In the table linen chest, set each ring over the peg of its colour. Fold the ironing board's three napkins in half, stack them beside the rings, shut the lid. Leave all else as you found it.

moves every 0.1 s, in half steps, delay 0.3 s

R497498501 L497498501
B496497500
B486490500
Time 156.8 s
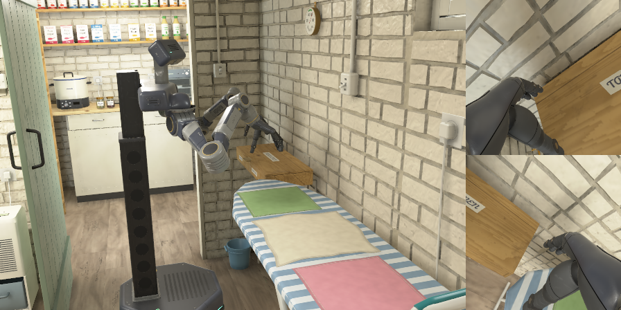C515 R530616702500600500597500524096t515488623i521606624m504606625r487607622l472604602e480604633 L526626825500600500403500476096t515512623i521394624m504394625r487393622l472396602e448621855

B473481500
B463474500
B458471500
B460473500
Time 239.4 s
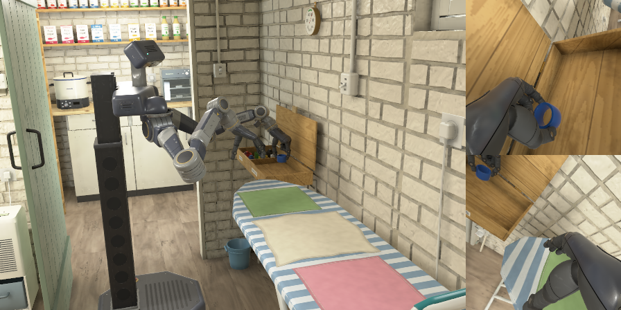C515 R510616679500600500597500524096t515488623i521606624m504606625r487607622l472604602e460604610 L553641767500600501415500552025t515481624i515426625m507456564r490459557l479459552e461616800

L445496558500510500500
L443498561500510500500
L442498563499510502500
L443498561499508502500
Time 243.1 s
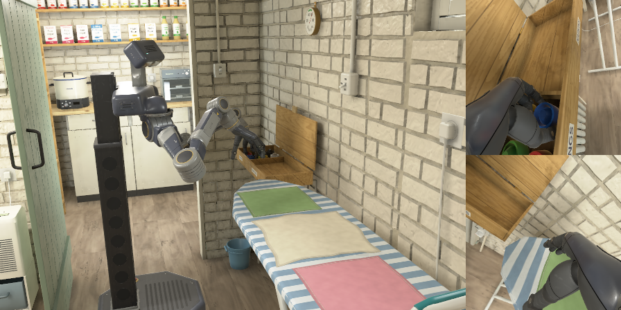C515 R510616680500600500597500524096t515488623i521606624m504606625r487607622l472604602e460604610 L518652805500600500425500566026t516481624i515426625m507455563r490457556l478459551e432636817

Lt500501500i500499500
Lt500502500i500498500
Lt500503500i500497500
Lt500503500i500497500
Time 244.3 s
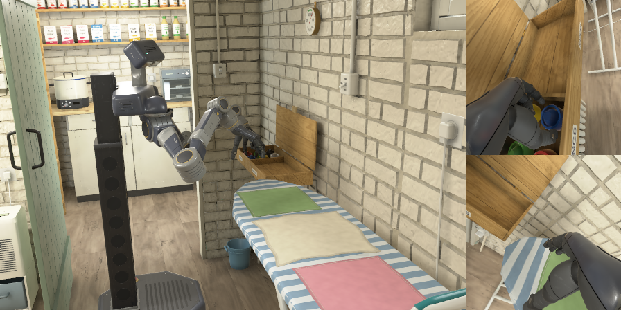C515 R510616680500600500597500524096t515488623i521606624m504606625r487607622l472604602e460604610 L518648805500600500425500566032t516486625i515421626m507456569r490459561l478460556e434634818

L499476494m500500501l501500501
L498492499r500501501l501500501
Lr500501501
Lr500501501l500501501
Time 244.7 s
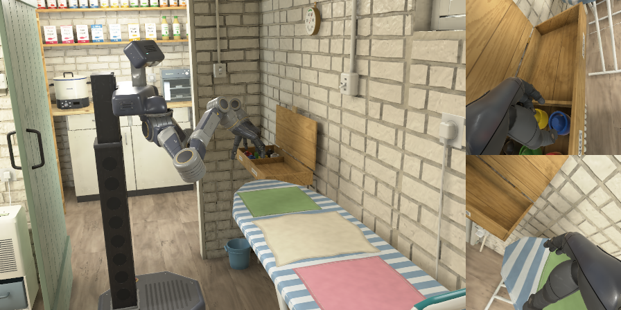C515 R510616680500600500597500524096t515488623i521606624m504606625r487607622l472604602e460604610 L518639803500600500425500566032t515486625i515421626m507457573r490459564l478460558e437630819

hold
R497488501e502490501 L498490499e500486504
R497472501e502474501 L498474499e500470504
R497458501e502460501 L497458501e501458503
R498450499e504454500 L497450501e503452502
R498446499e506450501 L497446501e506452501
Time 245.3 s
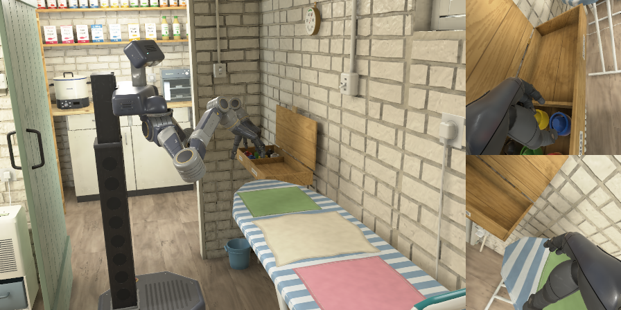C515 R510615680500600500597500524096t515488623i521606624m504606625r487607622l472604602e460603610 L518639803499600500425500566032t515486625i515421626m507457574r490460566l479461559e437629819

R497454501e504456500 L498452499e504456500
R497460501e502462501 L498460499e503460499
R497472501e497470501 L497472501e498466496
R498486499e496484500 L497488501e497480498
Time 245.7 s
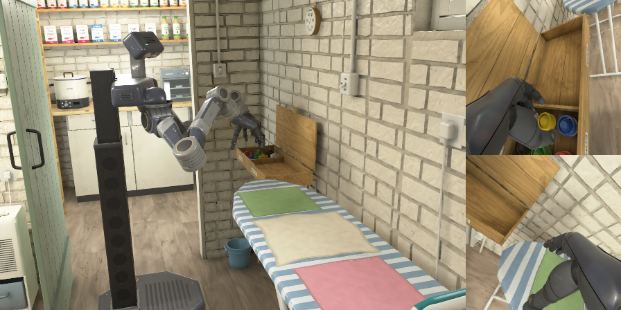C515 R510605680500600500597500524096t515488623i521606624m504606625r487607622l472604602e460593610 L518628803500600500425500566032t515486625i515421626m507457574r490460566l478461559e438619820

hold
hold
hold
hold
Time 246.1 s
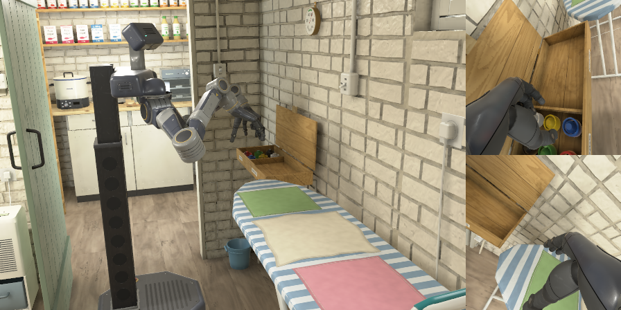C515 R510599680500600500597500524096t515488623i521606624m504606625r487607622l472604602e460587610 L518622803500600500425500566032t515486625i515421626m507457574r490460566l478461559e437612820

R499512521 L491500487500486500500
R503526540 L486502477500472500500
R506530546 L487504475501468498500
R507530545 L487504475501470498500
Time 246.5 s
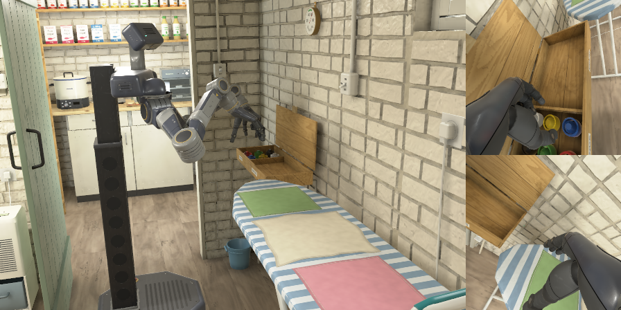C515 R510599680500600500597500524096t515488623i521606624m504606625r487607622l472604602e460587610 L519622803500600500425500566032t515486625i515421626m507457574r490460566l478461559e437612820

R506530544 L486504473500470500500
R505530545 L486504473500470500500
R505530545e530502528 L486506473500468500500
R507530545 L485506474500468500500
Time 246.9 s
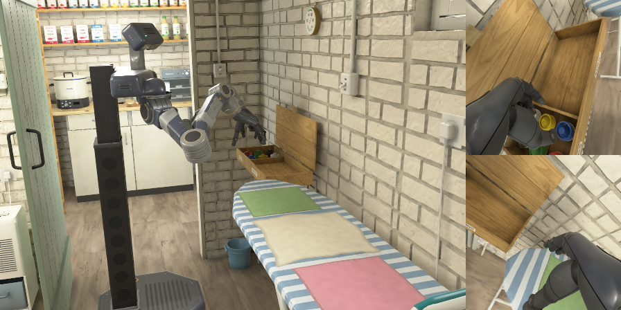C515 R512605689500600500597501524096t515488623i521606624m504606625r487607622l472604602e466589615 L516623798500600500412500548032t515486625i515421626m507457574r490460566l478461559e433618816

R507530545 L487504475500470500500
R505530545 L487504475500470500500
R506530544 L486506473500470500500
R506530544 L486506473500470500500
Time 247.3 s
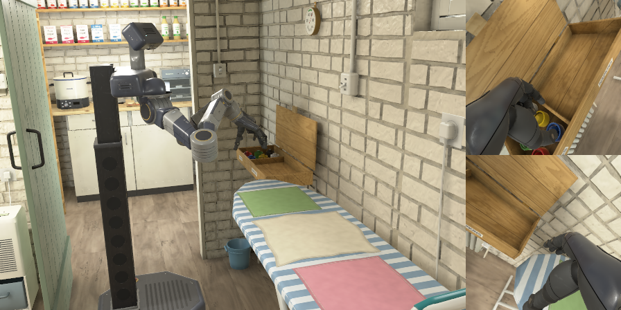C515 R514612699500600500597501524096t515488623i521606624m504606625r487607622l472604602e473590621 L513624792500600500403500525032t515486625i515421626m507457574r490460566l479461559e431623812

R506530544 L485504474502468501500
R507530545 L487504475502468501500
R507530545e521506534 L486506473500470500500
R504528543e519506531 L487504475500472500500
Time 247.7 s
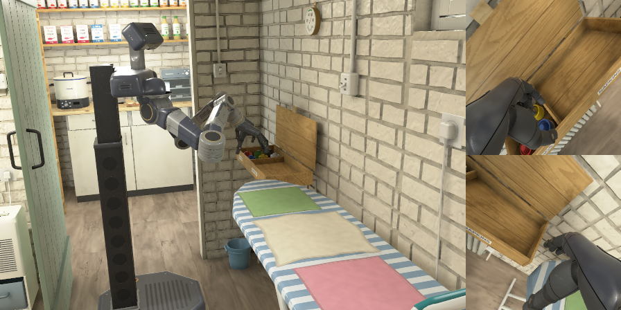C515 R515620709500600500597501524096t515488623i521606624m504606625r487607622l472604602e478593629 L511626786500600500400500502032t515486625i515421626m507457574r490460566l479461559e430626807

R500518526 L491502485500482500500
R499504509
hold
hold
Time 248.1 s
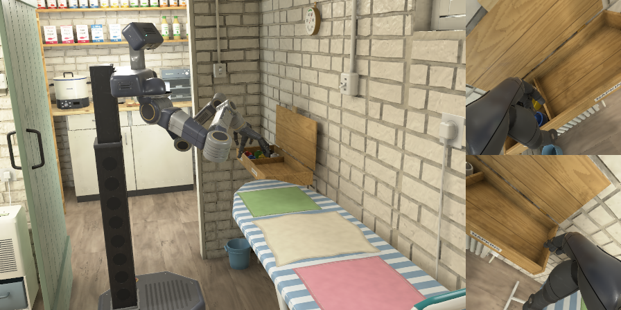C515 R517627719500600499597500524096t515488623i521606624m504606625r487607622l472604602e483595636 L509627781500600500402500478032t515486625i515421626m507457574r490460566l479461559e431627803

hold
L499498502
hold
hold
R497496498
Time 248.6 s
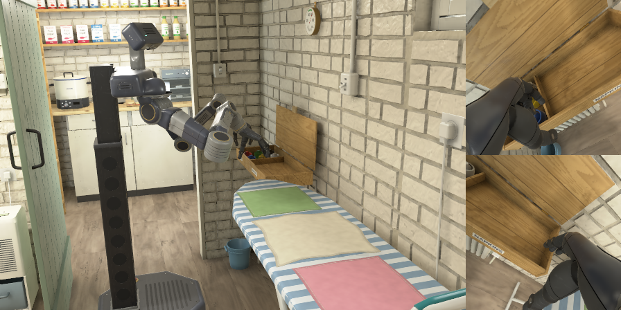C515 R517627720500600500597500524096t515488623i521606624m504606625r487607622l472604602e483595637 L508627780500600500403500476032t515486625i515421626m507457574r490460566l479461559e431627802

hold
R497498501
hold
Li500498500m500500501
Lt500506501i502492501m499499512
Lt500515501i505483501m498485535
Lt500522499i506481500m499463546
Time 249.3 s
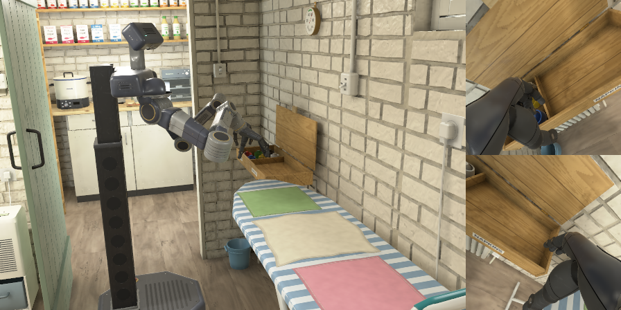C515 R517627720500600500597500524096t515488623i521606624m504606625r487607622l472604602e483595637 L508627780500600500403500476032t515486625i515421626m507457574r490460566l479461559e432627803

Lt500520497i506483498m501443536
Li504490497m502457517
Lm501473502
Li501498499m500488499
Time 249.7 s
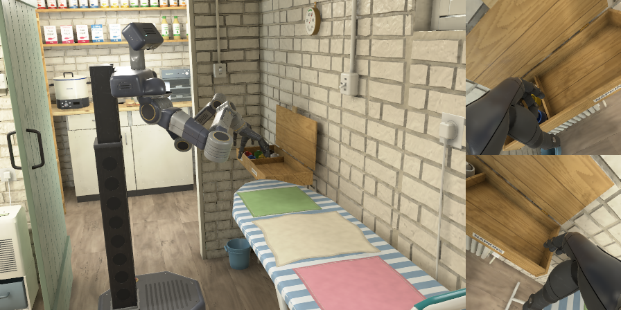C515 R517627720500600500597500524096t515488623i521606624m504606625r487607622l472604602e483595637 L508627780500600500403500476052t515496626i518408627m505451600r490460566l479461559e432627803

hold
hold
Rr500498500
Ri501500500m501500500r500475500l501490505
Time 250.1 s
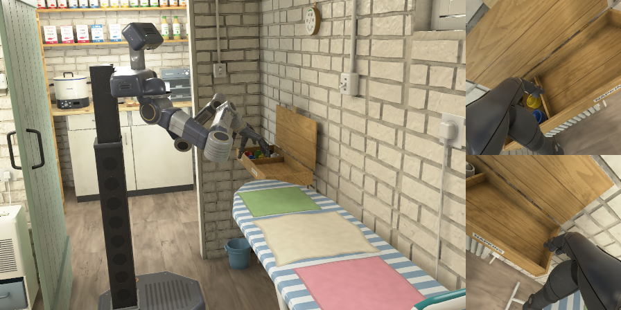C515 R517627720500600500597500524096t515488623i521606624m504606625r487607622l472604602e483595637 L508627780500600500403500476096t515512623i523398625m506398626r490460566l479461559e432627803

Ri502500500m502500500r501445484l504460505
Ri502500500r502441459l507438483
Rr502462446l506448457
Rr501488462l503476456
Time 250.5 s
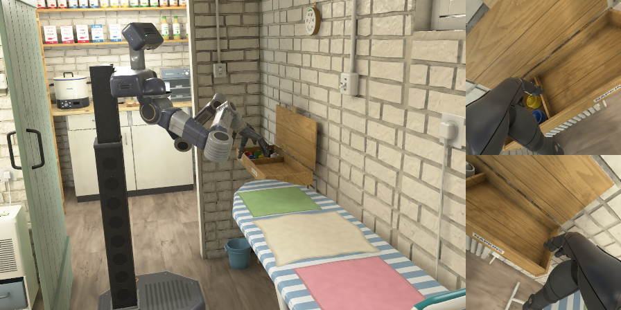C515 R517627720500600500597500524096t515488623i522605624m504606625r487590622l472598606e483595637 L508627780500600500403500476096t515512623i523399626m506394625r490460566l479461559e432627803

Rr501499484l500498474
Rl500501493
Rr500500499l501500498
Rr500500499l501500498 B499494500
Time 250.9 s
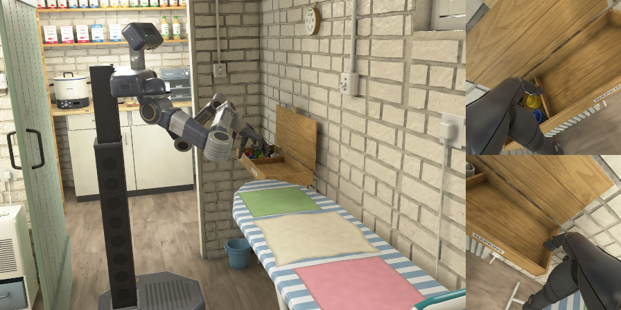C515 R517627720500600500597500524096t515488623i523606624m506606625r489540570l479537570e483595637 L508627780500600500403500476096t515512623i523399626m506394625r490460566l479461559e432627803

B496481500
B494466500
B492456500
B492454500
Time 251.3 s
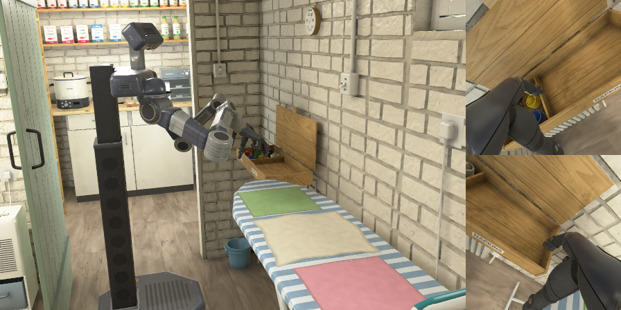C515 R517627719500600499597500524096t515488623i523606624m506606625r490540566l479539561e483595636 L508627779500600500403500476096t515512623i523399626m506394625r490460566l479461559e432627802

B493460500
B495474500
B498490500
B500497500
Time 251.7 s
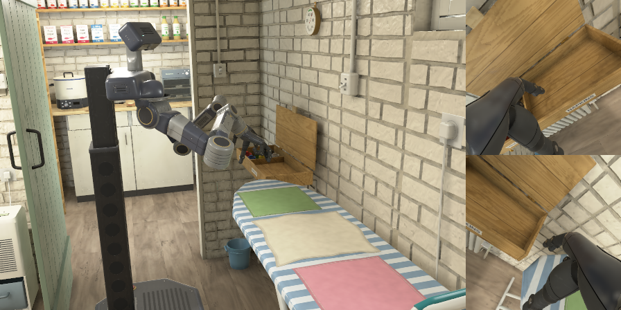C515 R519627698500600500597500524096t515488623i523606624m506606625r490540566l479539560e484595618 L510627758500600501403500476096t515512623i523399626m506394625r490460566l479461559e433627784

B500493500
B500485500
B500477500
B500471500
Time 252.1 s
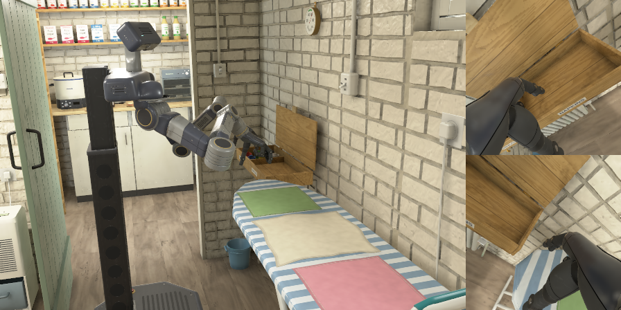C515 R519627695500600499597500524096t515488623i523606624m506606625r490540566l479539560e485595612 L510627755500600500403500476096t515512623i523399626m506394625r490460566l479461559e433627777

B500465500
B500460500
B500456500
B500452500
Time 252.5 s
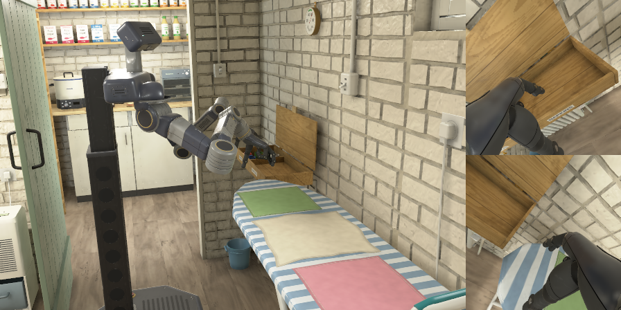C515 R522627683500600500597500524096t515488623i523606624m506606625r490540566l479539560e487595602 L513627743500600500403500476096t515512623i523399626m506394625r490460566l479461559e436627768

B500447500
B500442500
B500439500
B500437500
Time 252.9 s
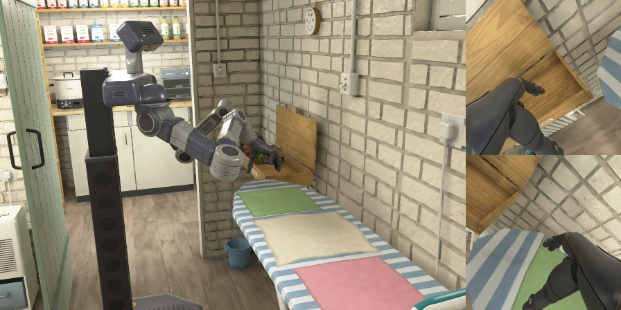C515 R526627664500600500597500524096t515488623i523606624m506606625r490540566l479539560e492595584 L517627724500600500403500476096t515512623i523399626m506394625r490460566l479461559e440627749

B500435500
B500433500
B500432500
B500431500
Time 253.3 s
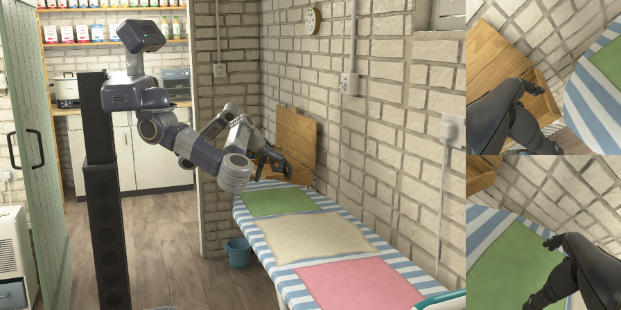C515 R533627637500600500597500524096t515488623i523606624m506606625r490540566l479539560e498595558 L524627697500600500403500476096t515512623i523399626m506394625r490460566l479461559e446627723

B500431501
B500431501
B500433500
B500435500
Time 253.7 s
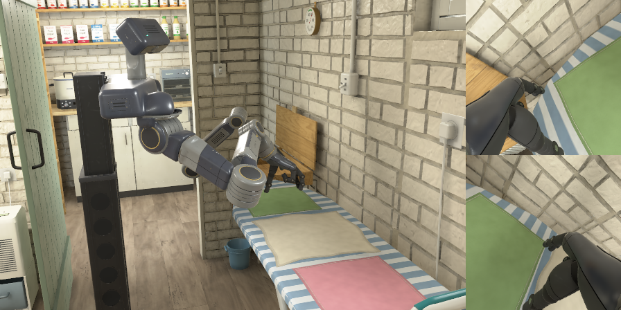C515 R540627607500600500597500524096t515488623i523606624m506606625r490540566l479539560e505595528 L531627667500600500403500476096t515512623i523398626m506394625r490460566l479461559e454627694

B500437500
B500440500
B500443500
B500447500
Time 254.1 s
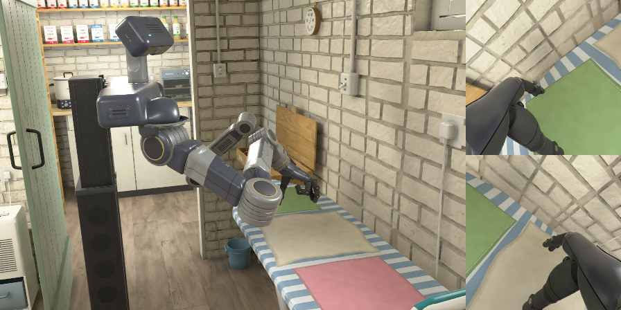C515 R547627578500600500597500524096t515488623i523606624m506606625r490540566l479539560e513595499 L538627639500600500403500476096t515512623i523398626m506394625r490460566l479461559e461627664

B500451500
B500456500
B500461500
B500467500
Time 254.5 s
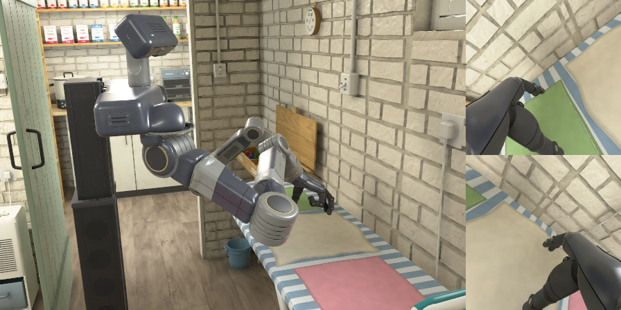C515 R553627554500600500597500524096t515488623i523606624m506606625r490540566l479539560e519595474 L544627614500600500403500476096t515512623i523398626m506394625r490460566l479461559e467627640

B500473500
B500478500
B500484500
B500491500
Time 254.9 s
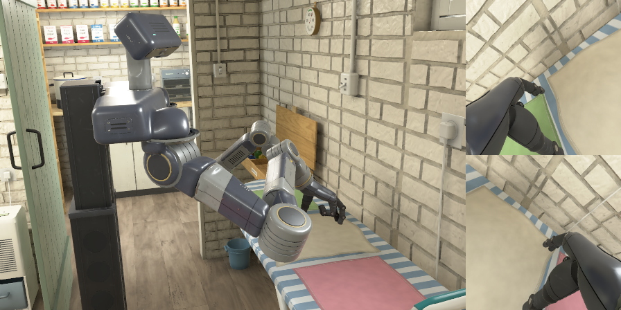C515 R557627538500600500597500524096t515488623i523606624m506606625r490540566l479539560e523595457 L548627598500600500403500476096t515512623i523398626m506394625r490460566l479461559e471627622

hold
hold
hold
hold
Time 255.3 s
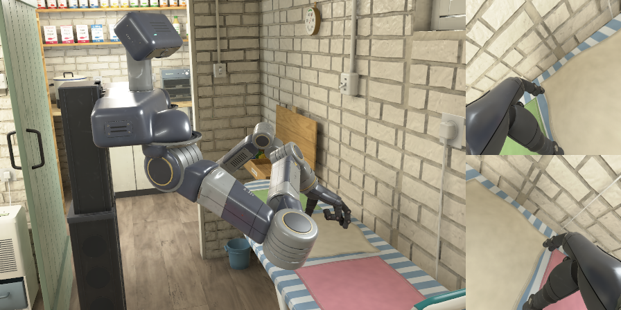C515 R559627532500600500597500524096t515488623i523606624m506606625r490540566l479539560e525595450 L550627592500600500403500476096t515512623i523398626m506394625r490460566l479461559e473627615

hold
hold
hold
hold
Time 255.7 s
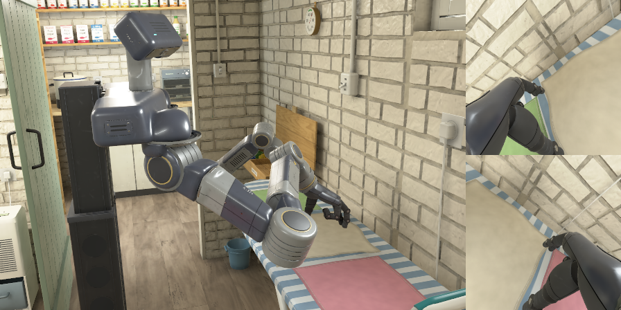C515 R559627533500600500597500524096t515488623i523606624m506606625r490540566l479539560e525595450 L550627593500600500403500476096t515512623i523398626m506394625r490460566l479461559e473627615

hold
hold
hold
hold
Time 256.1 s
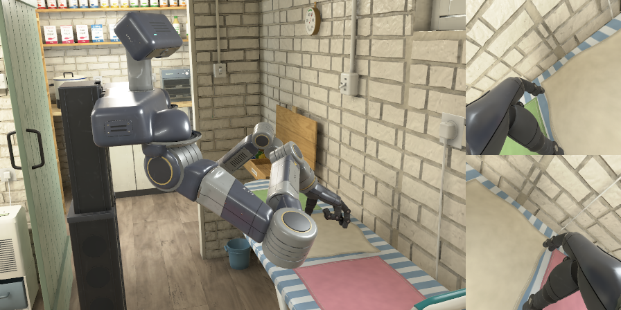C515 R559627533500600500597500524096t515488623i523606624m506606625r490540566l479539560e525595450 L550627593500600500403500476096t515512623i523398625m506394625r490460566l479461559e473627615

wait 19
R500512504500502500500t500504501i500493501m500496500 L496512500500502500500t500490502i501502500m500504500
R500524507501504498500t500512501i500485501m500488500 L494524501501504498500t500482502i501510500m500512500
R500528507i501486501m500488500 L493528503499504497500m500512500
R501528506501504498500t500513500i501489500m500488500 L493526503t500488500i500506499m500512500
R500528504t500512500i500496500m500488500 L494528501501504498500t500496500i500508499m500512500
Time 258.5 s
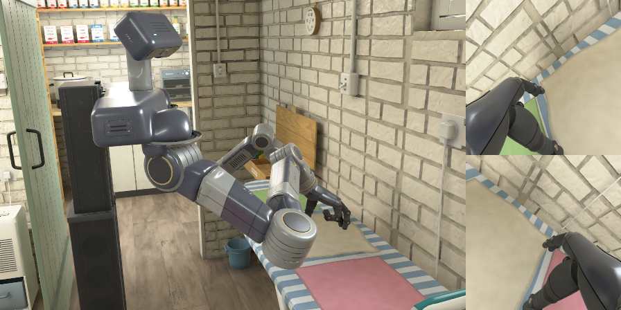C515 R559629533500600500597500523096t515490624i523601625m506604625r490540566l479539560e525596451 L549629593500600500403500477094t515507624i524400626m506396625r490460566l479461559e472628615

R498528503499504497500t500506500i500496500m500494500 L496528500t500498500i500499500m500502500
R499526502t500505500i500496500m500495500 L496528500500504500500t501493500i500502500m500501500r500500499
R499528502500502500500t500505500i500498500l500500499e496508500 L497528501t500497500i500503500m500503500r499500500
R498528499t500517499i499493500m500493499r500500498l500500498e494506499 L497528501i500504500r500500501
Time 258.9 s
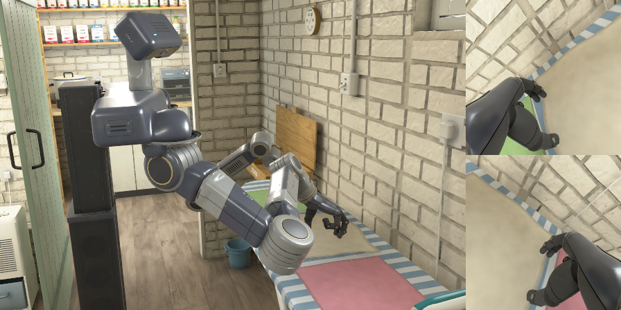C515 R559635534501600500598499521069t515505624i524588626m506589625r490540566l479539560e523600452 L549635593501600500402501479068t515493625i524410626m506410625r490460566l479461559e466632613

R498526499t500505500i500497500m500497500r500500499l500500499e492510497 L498526499i500504500m500505500r500500501
R497516501t500497500i500499500m501500500r500500501 L498514499t500499500i499500500m500501500
Ri500502500r500500501l500500501 Lt500494500i500502500m500502500r500500498l500500499
Ri500502500 Lt500500499i500500499m500501500r500500499l501500500
